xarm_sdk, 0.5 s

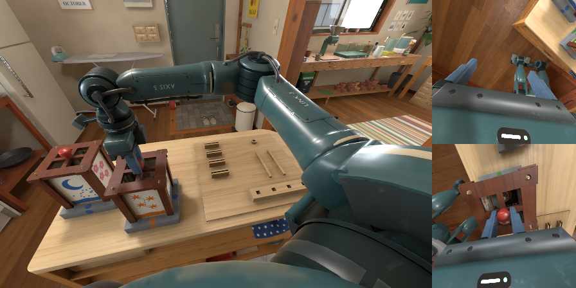R 462 -46 208, 0 1 -100, 92 -39 0, 26. L 351 385 342, 0 0 -100, 0 -100 0, 110. Base. Head -35 40. Camera 99 -49 528, 63 -44 -64, -57 -82 0
right.set_servo_cartesian([462.3, -46.0, 207.8, 179.9, -0.4, 66.8])
right.set_gripper_position(201)
left.set_servo_cartesian([351.5, 384.6, 342.2, -180.0, -0.1, 0.1])
left.set_gripper_position(850)
base.move(0.0, 0.0, 0.0)
head.move(-34.9, 39.9)

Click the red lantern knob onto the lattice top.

right.set_servo_cartesian([462.3, -45.9, 207.8, 179.8, -0.4, 66.9])
right.set_gripper_position(356)
left.set_servo_cartesian([351.7, 384.6, 342.2, -180.0, 0.0, 0.1])
base.move(-0.2, -0.2, 0.0)
